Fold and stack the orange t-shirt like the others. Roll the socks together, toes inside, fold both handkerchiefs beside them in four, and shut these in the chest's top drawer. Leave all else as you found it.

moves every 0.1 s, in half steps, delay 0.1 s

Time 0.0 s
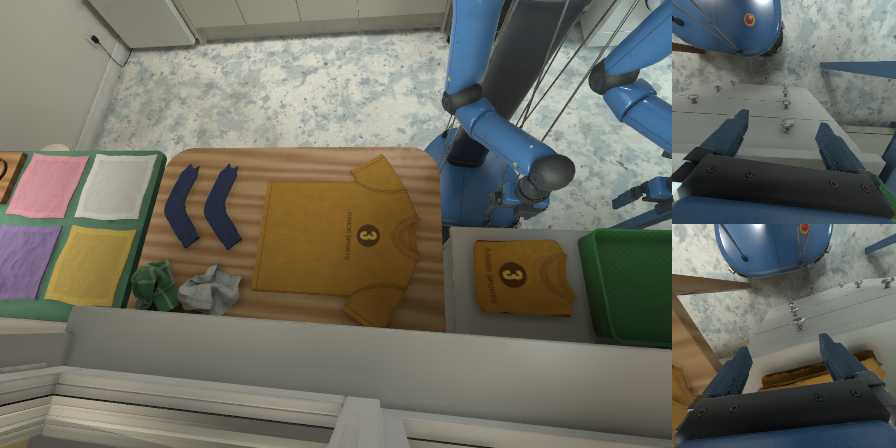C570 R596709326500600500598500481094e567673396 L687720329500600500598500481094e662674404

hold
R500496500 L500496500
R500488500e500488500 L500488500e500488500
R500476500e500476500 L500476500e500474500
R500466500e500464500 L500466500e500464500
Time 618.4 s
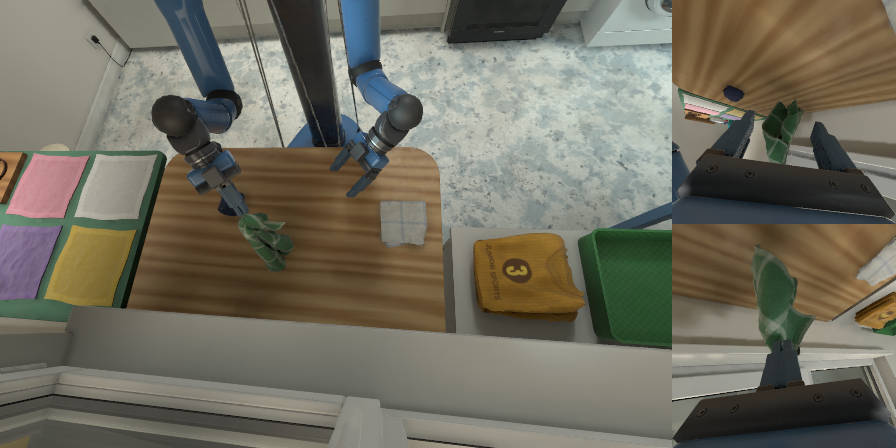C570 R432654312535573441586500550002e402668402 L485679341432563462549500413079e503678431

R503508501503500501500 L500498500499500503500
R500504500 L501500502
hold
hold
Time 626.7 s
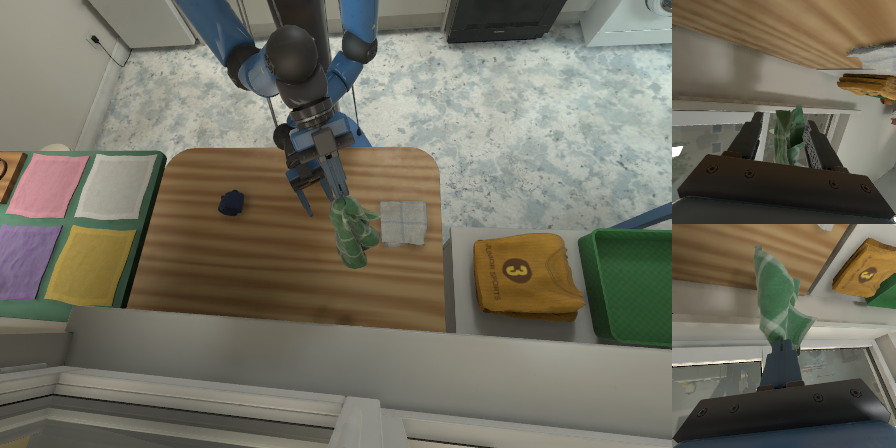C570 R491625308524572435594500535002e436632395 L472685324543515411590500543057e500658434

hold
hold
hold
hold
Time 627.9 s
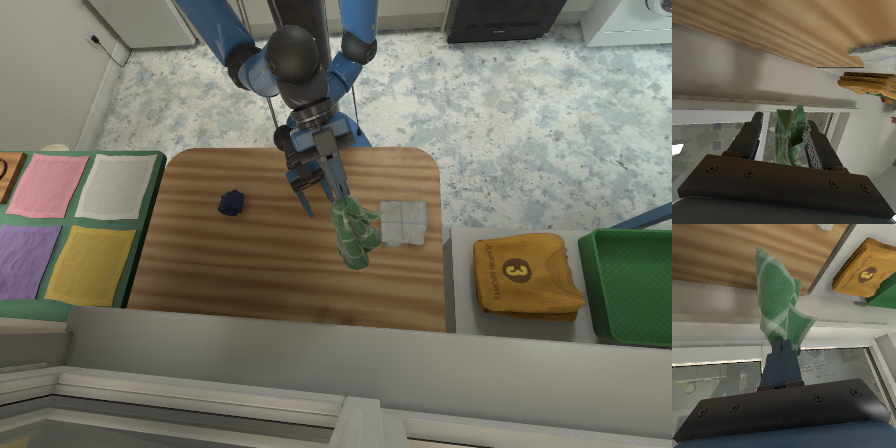C570 R491625308524572435594500535002e436631395 L472685324543514411590500543057e500658433

hold
hold
hold
hold
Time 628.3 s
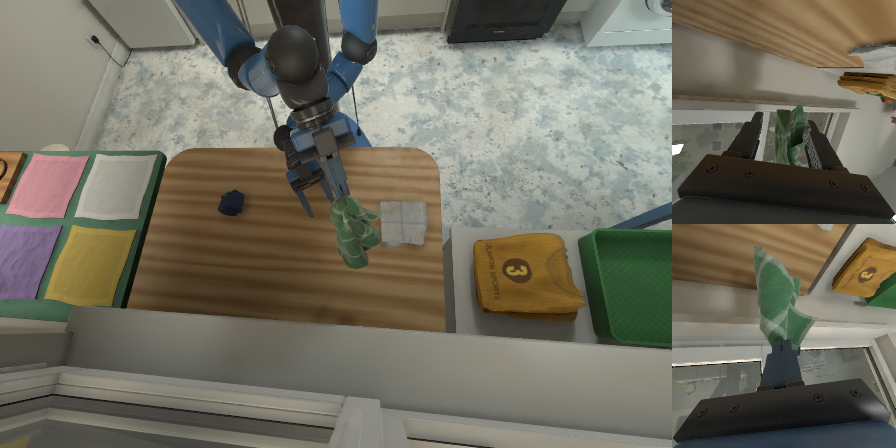C570 R491625308524572435594500535002e436631395 L472685324543514411590500543057e500658433

hold
hold
hold
hold
hold
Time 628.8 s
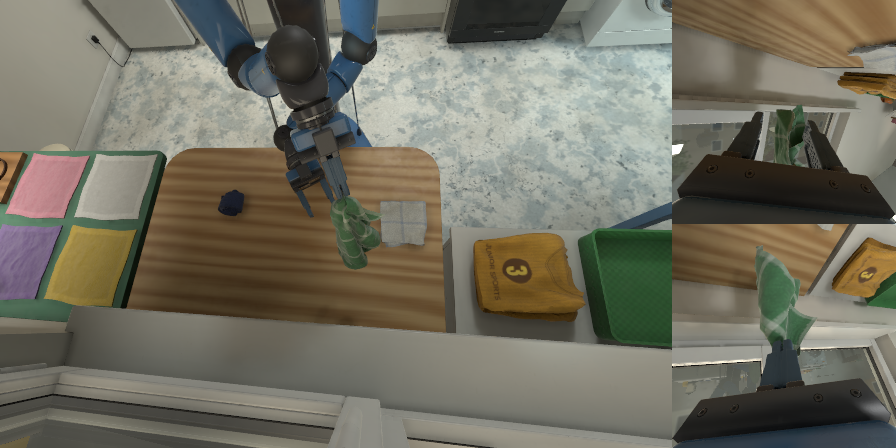C570 R491625308524572435594500535002e436631395 L472685324543514411590500543057e500658433

hold
hold
L504498495
L511498490500502500497
L517498485500504500500
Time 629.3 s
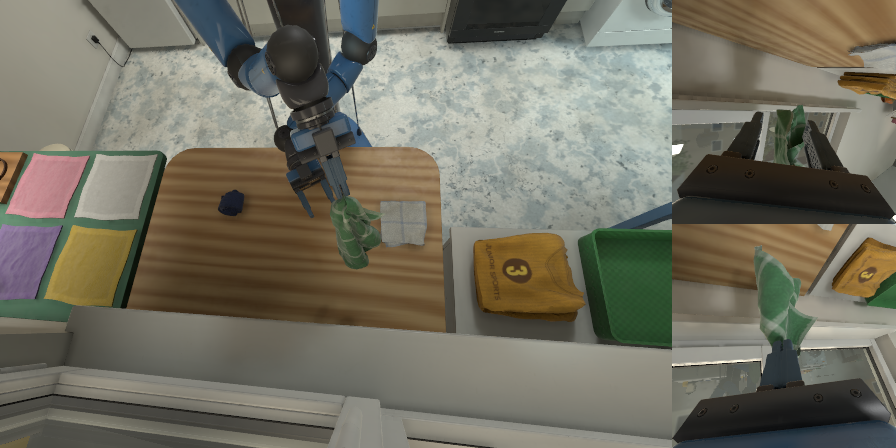C570 R491625308524572435594500535002e436631395 L472685323542514411590500543057e500658433

L519496479499506498500
L521496476497508499500
L525496474497510499496
L526496471499510498500
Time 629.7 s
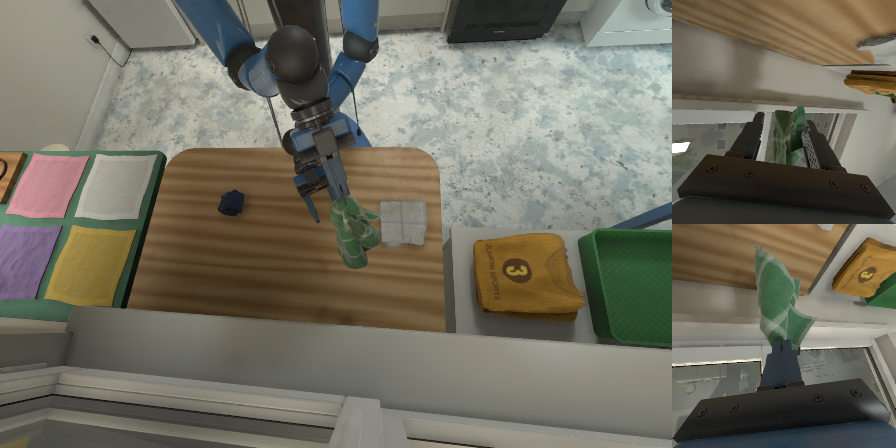C570 R491625308524572435594500535002e436631395 L477684318538513408592500538050e501658434

L523496470500508500500
L518498470498506501500
L515498472498504501497
L511500474499504498500
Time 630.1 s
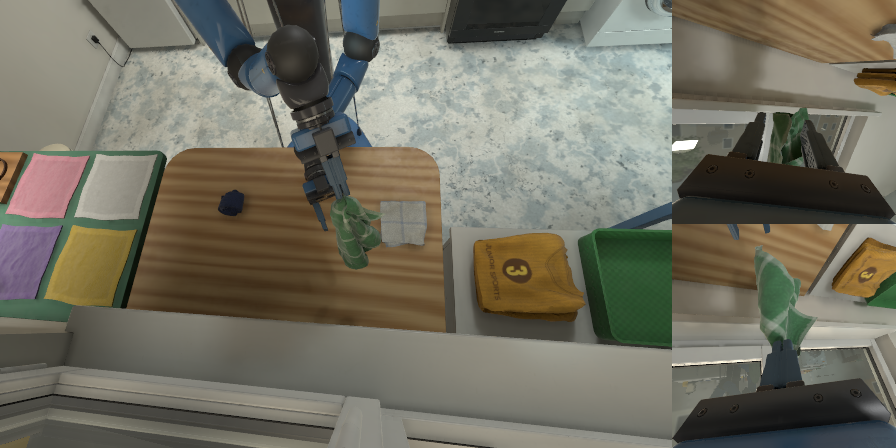C570 R491625308524572435594500535002e436631395 L482684312533512406594500533047e501658434

L509500473
L509500473498502501500
L508502476498502501500
L508502480
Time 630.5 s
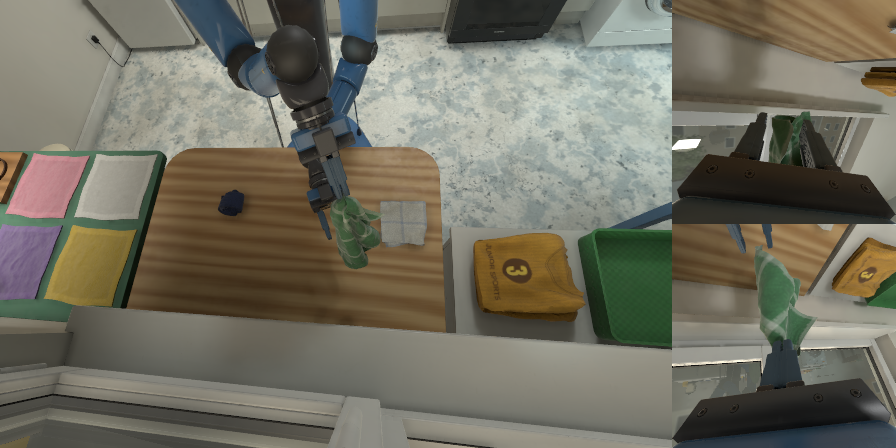C570 R491625308524572435594500535002e436631395 L484684306531511406595500531047e500658431

L507500483500502500497
L504500487
L502500490
L500500496
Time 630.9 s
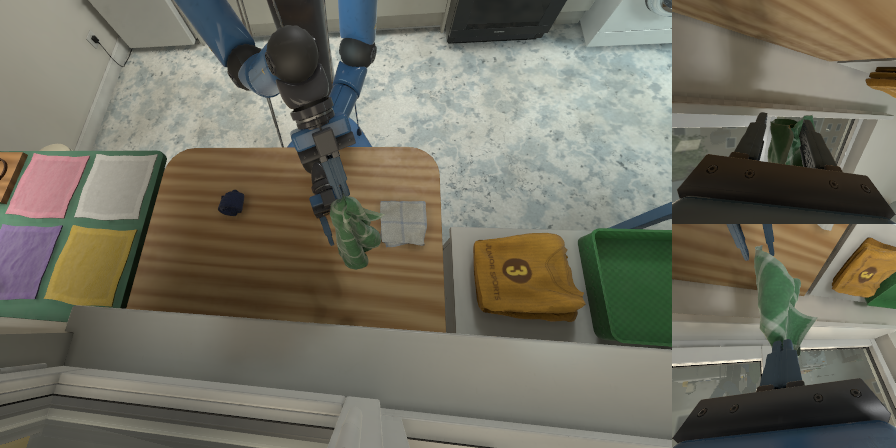C570 R491625308524572435594500535002e436631395 L485684302530511405595500530044e499658429

hold
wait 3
L501498497500500500496
L502498495
L503498496
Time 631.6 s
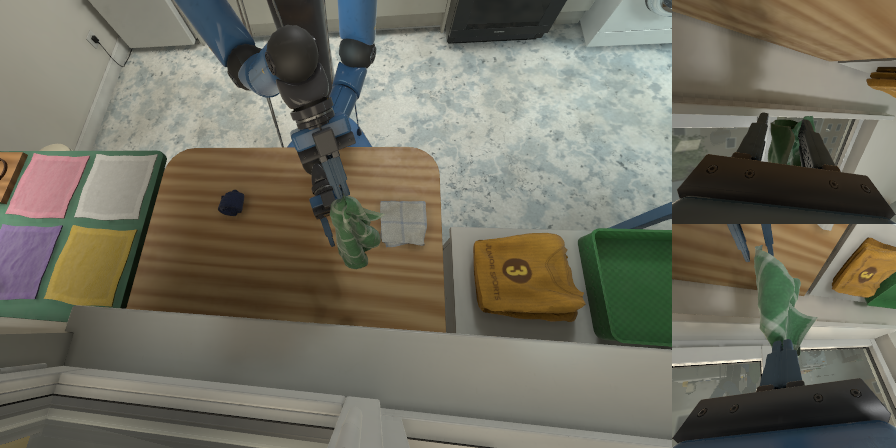C570 R491625308524572435594500535002e436631395 L485684301530511405595500530044e499658428

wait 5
L500500500500500500487
hold
hold
hold
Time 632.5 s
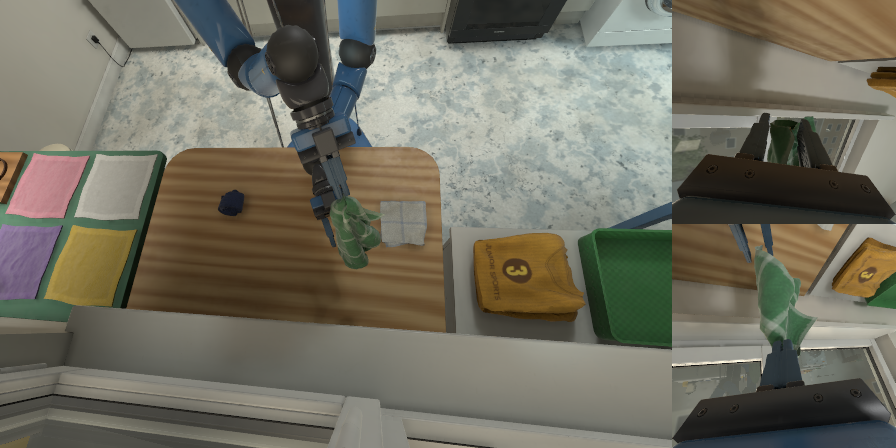C570 R491625308524572435594500535002e436631395 L486684301530511405595500530040e499658428

hold
hold
L500498500500500500487
hold
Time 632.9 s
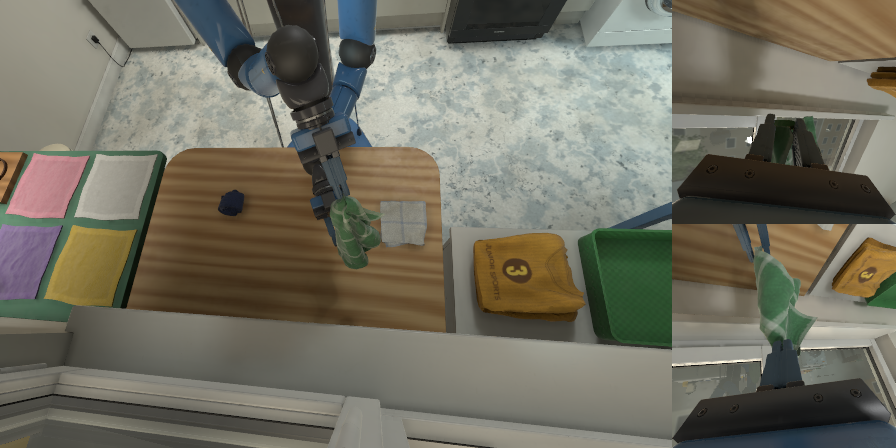C570 R491625308524572435594500535002e436631395 L486684301530511405595500530027e499658428

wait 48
L500500500500500500493
L500500500500500500493
L500500500500500500493
hold
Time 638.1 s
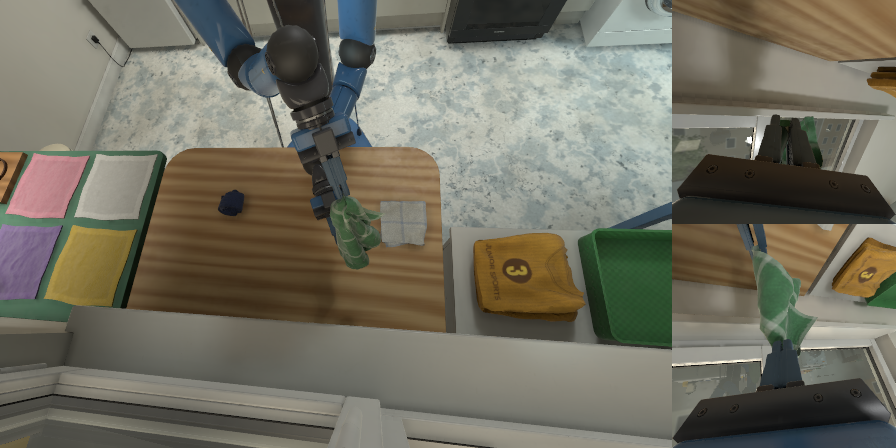C570 R491625308524572435594500535002e436631395 L486684301530511405595500530014e499658427

hold
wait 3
L498498501499500498490
hold
hold
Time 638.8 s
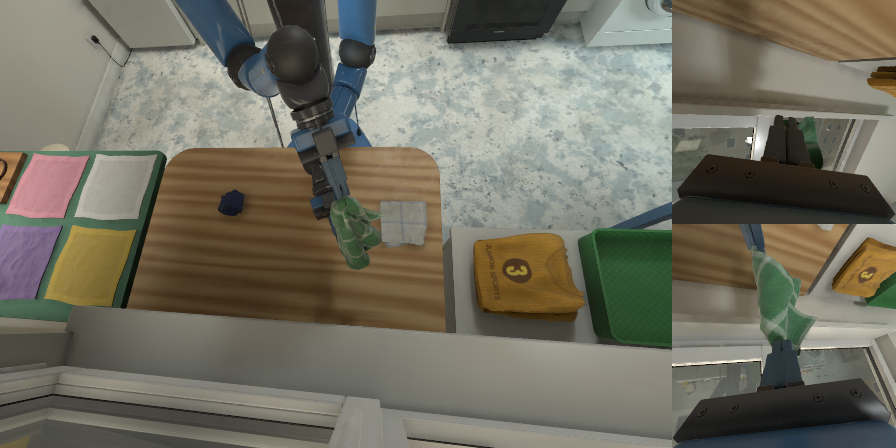C570 R491625308524572435594500535002e436631395 L485684301530511405595500530006e499658427

hold
hold
hold
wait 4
R492500502500502500500 L504498503504500503500
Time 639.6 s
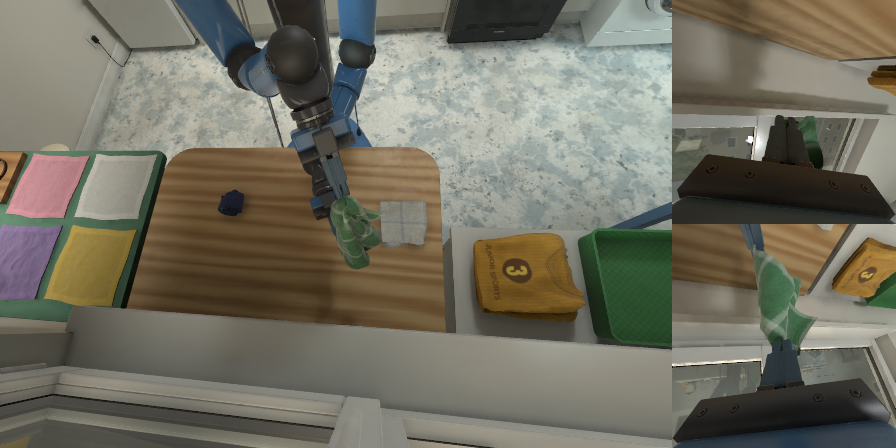C570 R491625308524572435594500535002e436631395 L485684301530510405595499530005e499657427

R481500503500504500500 L505494504506502504500
R469500505498510501500 L507492505513502503500
R460500505498514501500 L508490507518504504500
R453502504500518500500 L509488509523506506500
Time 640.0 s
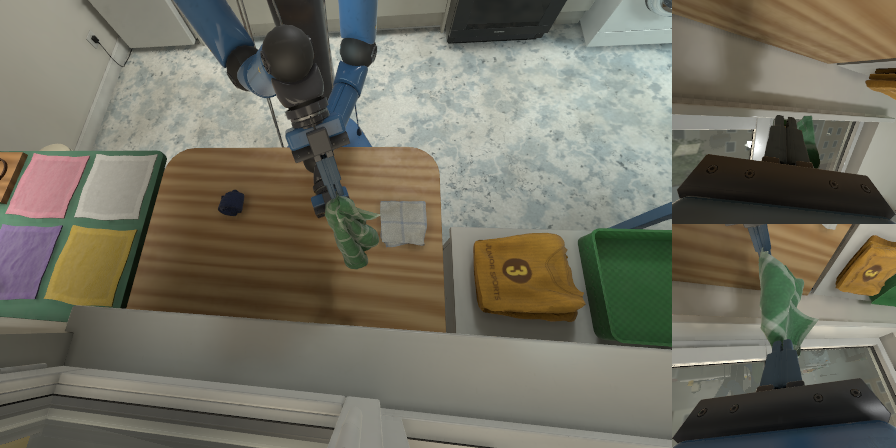C570 R487625308521572434595500531002e435633396 L486683301529516406596500529005e500658429

R446502505500520500500 L510486511527506509500
R445502506500522500500 L511486512527506509500
R445504506502522499500 L509486513526510507500
R446506508501522497500 L506482512520518503500
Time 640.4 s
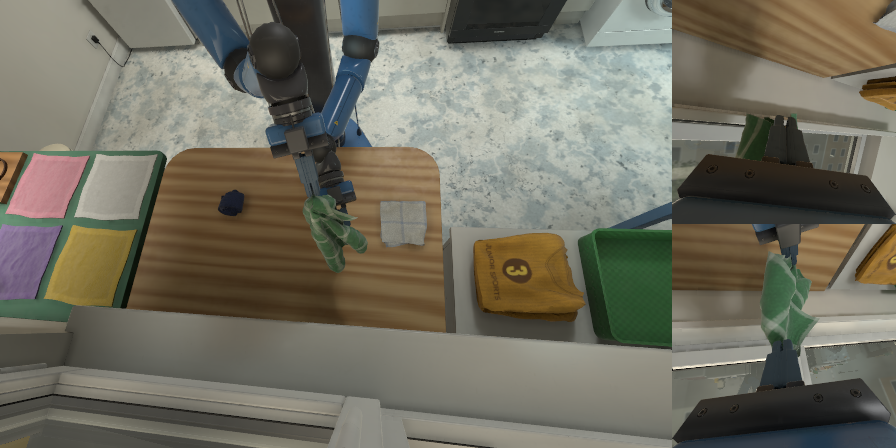C570 R476626309512572431599500517002e431636397 L489680304523535409597500525005e501658433

R448508509501522497500 L505480513514526502500
R450508508503522496500 L505480513513528500500
R453508509503524496500 L503478514513528500500
R453512509503524496500 L501478515512528501500
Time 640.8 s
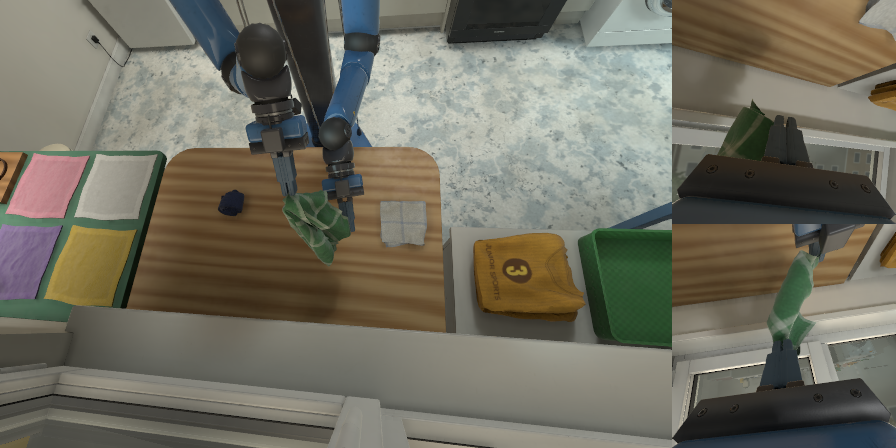C570 R464628311502572431600498501002e428639399 L490676307508547412600499508005e502658436

R453512509502522495500 L502478517512528501500
R455514512503522492500 L500478518510526497500
R456518516502522490500 L498476519508526494500
R461522520502522486500 L495474521507524487500
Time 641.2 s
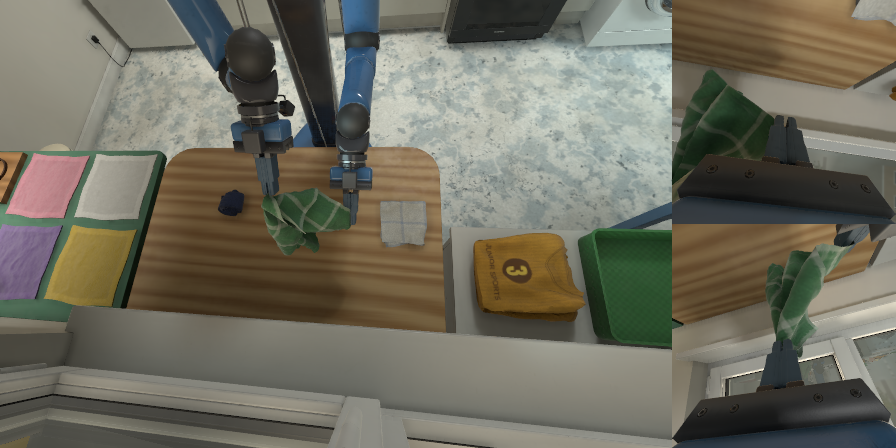C570 R454631313494574433598493483002e424642401 L491671310490554417599499488005e502658437

R463526524501524484500 L495470521504520482500
R461528525502524481500 L494470523502520481500
R462530526501522479500 L494470523502520481500
R462530526501522479500 L492470524501520479500
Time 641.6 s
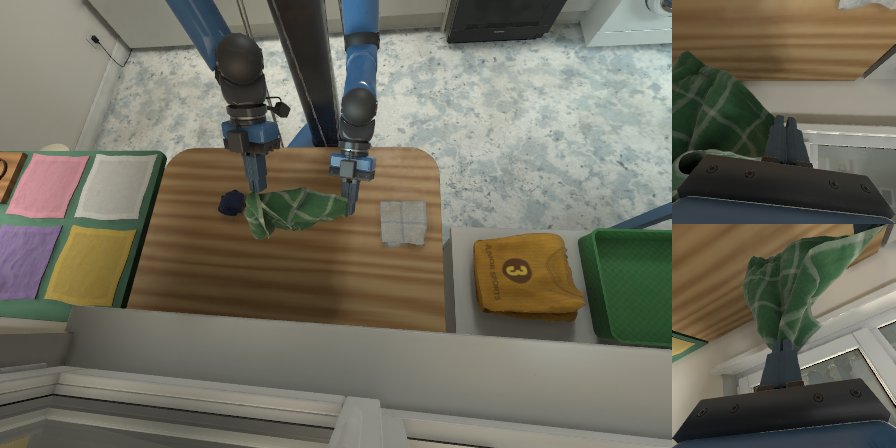C570 R445636318491575435592481466002e419646406 L490665315483559421595488471005e502658437

R464530525501522479500 L492470524501520479500
R464530525502522481500 L494470523503520480500
R464530525502522481500 L494470523503520480500
R468532525501524479500 L493474522502520481500
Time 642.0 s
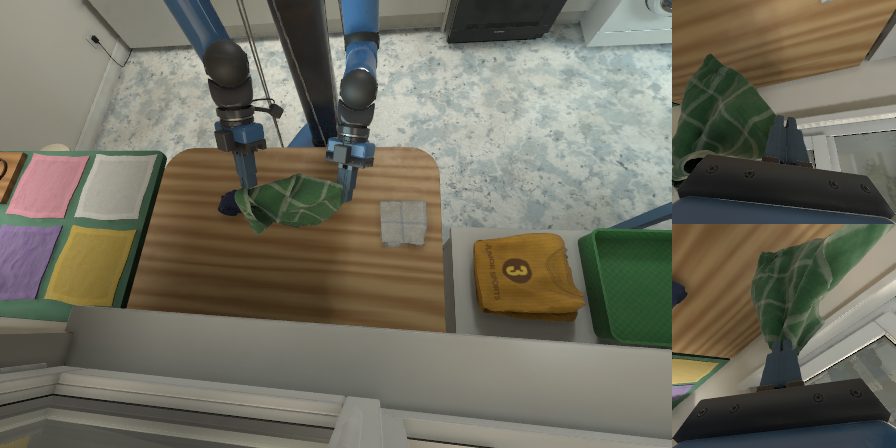C570 R437643324492577436582468452002e412651413 L488659320481562424586474457004e502658436

R473532523501522479500 L493478522501518479500
R481534521500520482500 L494484519500516478500
R488536520501520484500 L496490518496514475500
R496538518500520482500 L498494517493512474500
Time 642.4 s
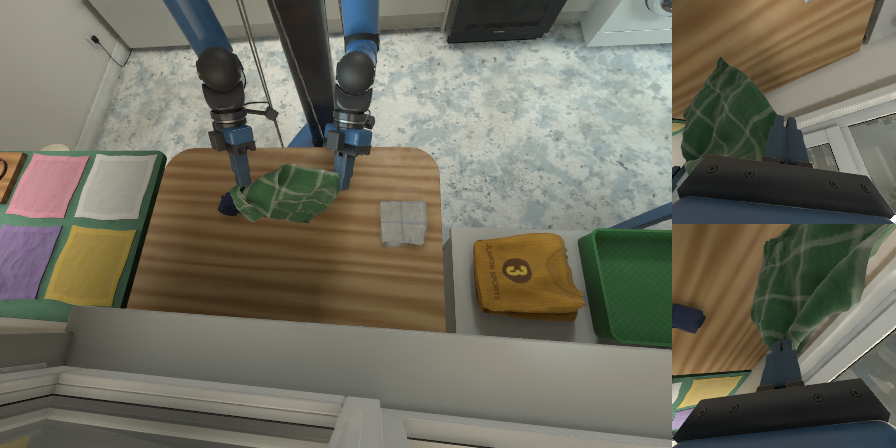C570 R431650329494578438567457439002e406654421 L487654325481566427574462445004e502658435

R499540516502520481500 L497496515493512474500
R501540515502518481500 L497498515495514473500
R501538515500518482500 L495498516495514473500
R501538515500520482500 L497498515493512474500
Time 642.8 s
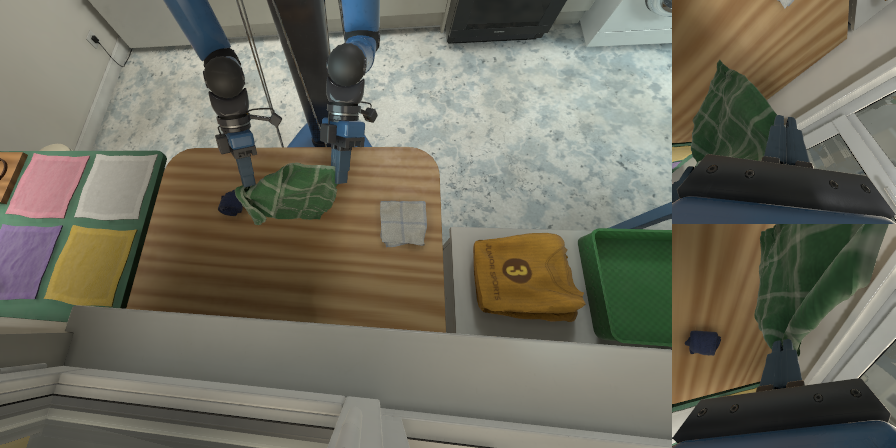C570 R431659333495579439550449430002e403656428 L486653329487566426559446441004e503658439

R501540515502520483500 L497498515493512474500
R501538515502518483500 L497498515495514473500
R500536513500518482500 L496496513495512473500
R499532512501516484500 L497498513495510478500
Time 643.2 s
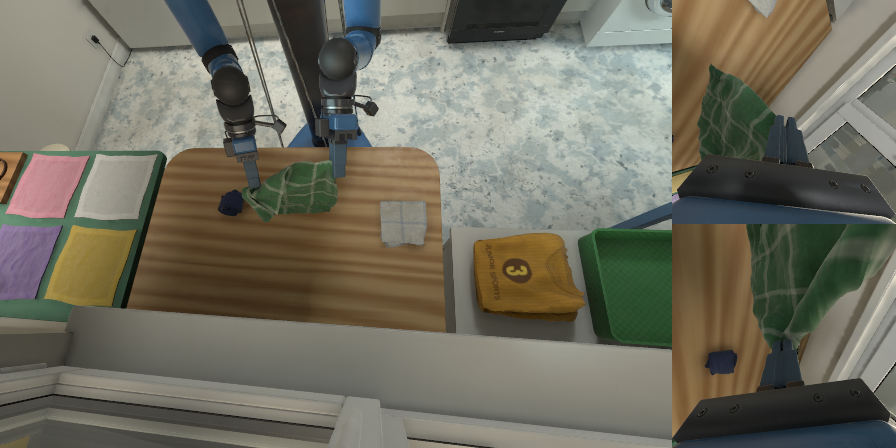C570 R431667336497580440533444424002e400657434 L485653332492565424541433438004e504658442

R499526512500514487500 L497498511497510481500
R500520509500510491500 L497498508497508486500
R501516506500506496500 L498498505498504492500
L500498504498502496500
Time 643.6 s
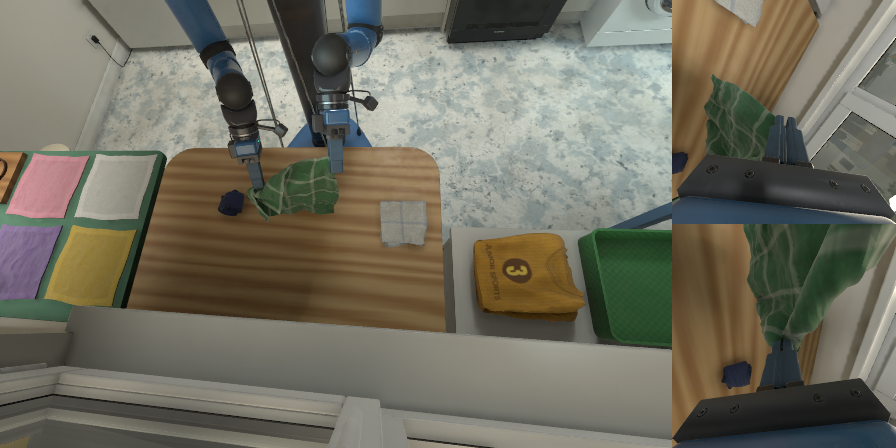C570 R431674338499580440518442421002e397658439 L485652334496563423526426438004e505657445

L501500502
hold
hold
hold
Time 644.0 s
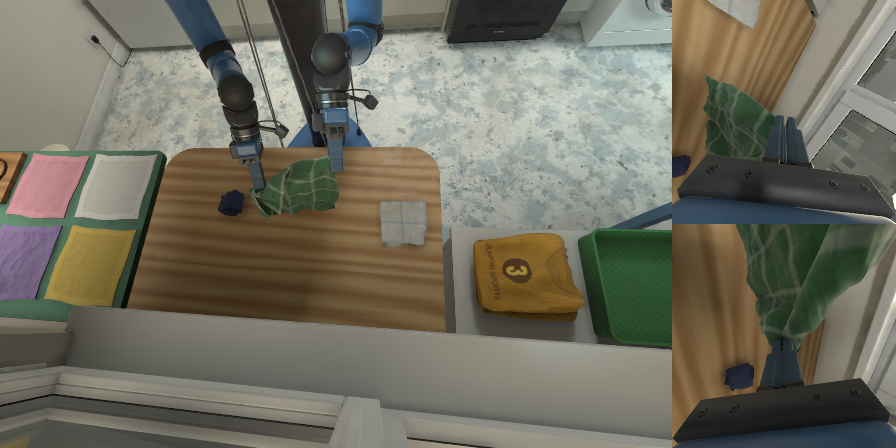C570 R431675339499580440517441421002e397658439 L485652335497563422524425438004e505657446

hold
hold
hold
hold
